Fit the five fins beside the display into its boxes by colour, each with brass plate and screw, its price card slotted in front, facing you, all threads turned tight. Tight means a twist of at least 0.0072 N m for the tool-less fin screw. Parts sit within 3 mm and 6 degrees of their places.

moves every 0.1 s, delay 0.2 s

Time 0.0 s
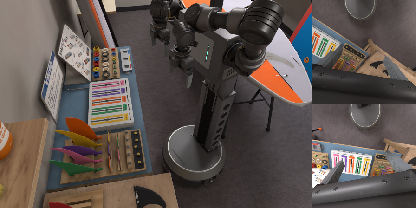C547 R503667501500600500553500415110e467584553 L524665441500600500553500415110e574579402

hold
R500497500 L500497500
R500490500e500491500 L500490500e500491500
R500482500e500482500 L500482500e500482500
R501475500e500476501 L500475501e501476500
R501473501e501475502 L501473501e502476501
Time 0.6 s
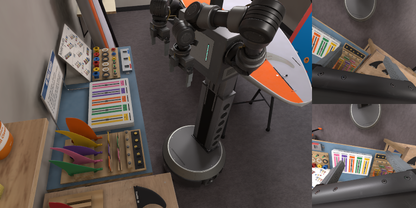C547 R503663501500600500553500415110e467580553 L524661441500600500553500415110e574576403

R500475500e501476501 L501475500e501477501
R500479500e499478499 L500479500e499478499
R500486500e498482497 L500486500e497482498
hold
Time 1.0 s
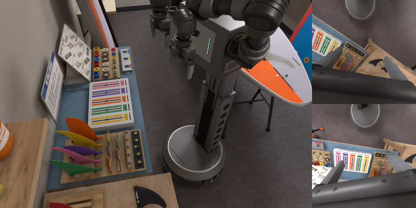C547 R503653501500600500553500415110e467573554 L524652441500600500553500415110e575568403

hold
hold
L500499500
hold
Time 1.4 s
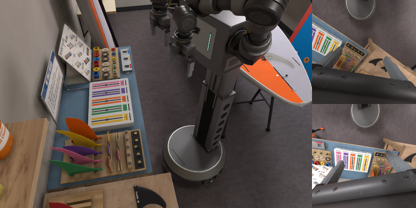C547 R503651501500600500553500415110e467568553 L524650441500600500553500415110e574564402

hold
B500500497
B499500491
B498500483
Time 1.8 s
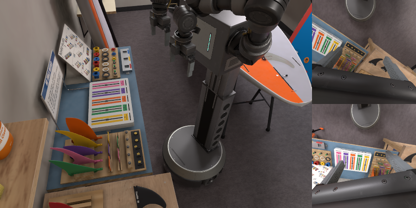C547 R503651501500600500553500415110e467568553 L524650441500600500553500415110e574564402

B497500476
R500500502 B496500468
B495500462
B494500455
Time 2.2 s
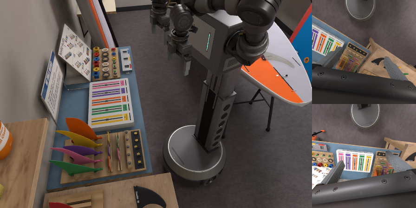C547 R503651505500600500548500412110e469568559 L520650445500600500548500412110e569564403

L499500501 B494500449
B494500443
R500500501 B493500438
B492501433
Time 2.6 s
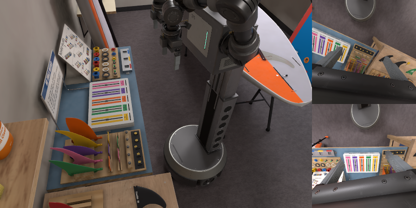C547 R504651520500600500533500406110e480568579 L511650457500600500533500406110e551564408

B491501428
B490501426
B490501423
R501499500 B490501420
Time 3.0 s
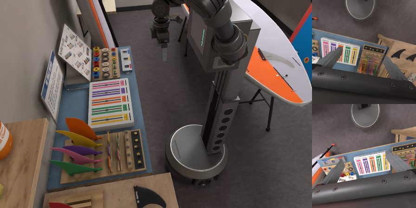C547 R507651535500600500515500401110e493568595 L503650472500600500515500401110e536564415

B490501417
B490501417
B490501415
L501499501 B490501417
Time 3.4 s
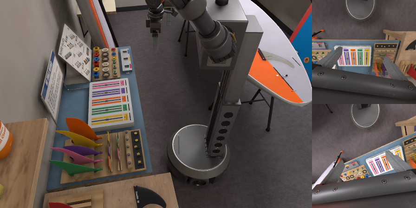C547 R517651554500600500491500400110e517568615 L498650494500600500490500400110e516564430

B490501417
B490501420
B490501421
B491501425
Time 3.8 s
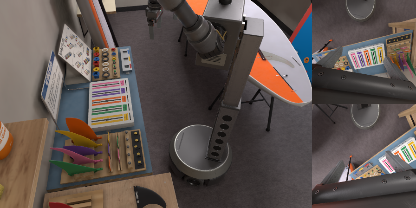C547 R532651571500600500466500406110e547568630 L498649518500600500466500406110e500564451

B492501428
B492501432
B492501436
L500500499 B493501441
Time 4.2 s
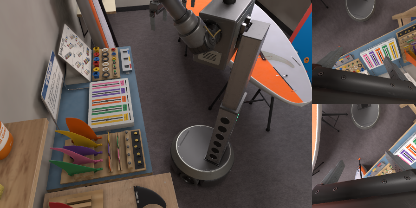C547 R548651582500600500446500416110e577568636 L503649538500600500445500416110e490564473

B494501448
B494501454
R499500499 B495501460
B496501466
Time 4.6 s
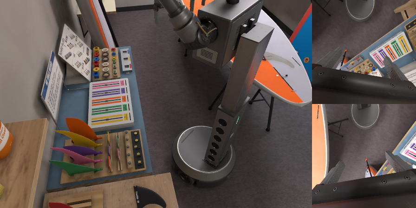C547 R563651588500600500431500428110e605568636 L511649553500600500431500428110e485564495

L499500499 B497500474
B498500480
B499500487
R499500499 L499500499 B500500495
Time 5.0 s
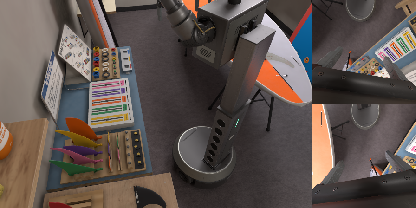C547 R570651590500600500425500434110e616568634 L515649560500600500425500434110e484564504

B505500508
B513501525
R497500500 B523501541
L495502501 B530502552
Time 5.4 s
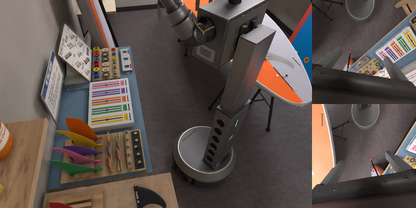C547 R569651590499600500426500433110e616568634 L514649559499600500425500433110e484564504

B534502559
L496501501 B536502564
R499500499 B535502561
B531502556
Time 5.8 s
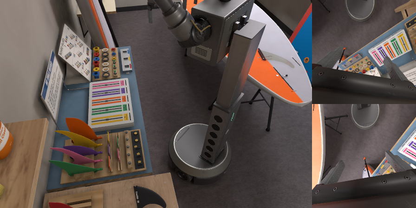C547 R546651593500600500438500421110e588568643 L498650553500600500438500422110e479564494

B524501544
B517501530
B507500514
R504499502 L504499502
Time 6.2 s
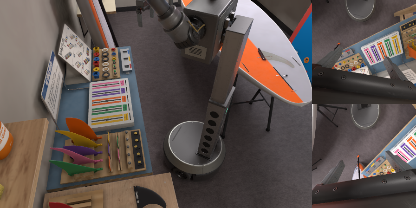C547 R525651592500600500452500412110e554568649 L483650544500600500451500413110e474564482

hold
hold
R500500499
hold
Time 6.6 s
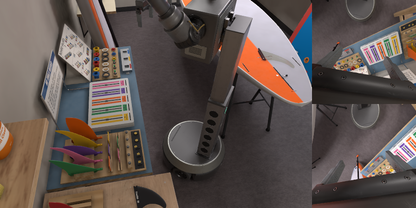C547 R526651592500600500452500412110e554568649 L484649545500600500452500413110e474564482

hold
hold
hold
hold
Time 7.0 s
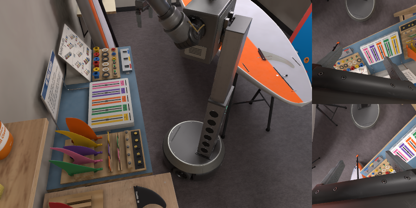C547 R525651592500600500452500412110e553568649 L483650544500600500452500412110e474564482

hold
hold
L498501500501499499500
L496502501502497498500
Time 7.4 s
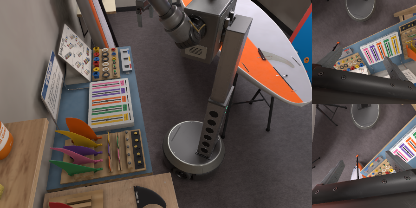C547 R526651592500600500452500412110e553568649 L484649544500600500452500412110e474564481

L494503503503494497500
L491506504505489495500e483516489
L487509505507485493500e475525483
L481512505509481491500e471532478
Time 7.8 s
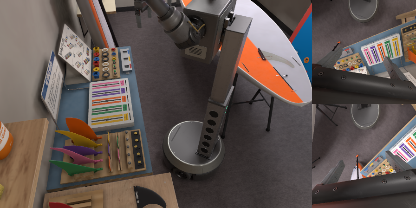C547 R525651592500600500452500412110e553568649 L482650545503600503457504410110e473565480

L475515503510476489500e471538473
L471519501510472487500e471544468
L466524497509467485500e472552463
L463529492508463483500e477557459
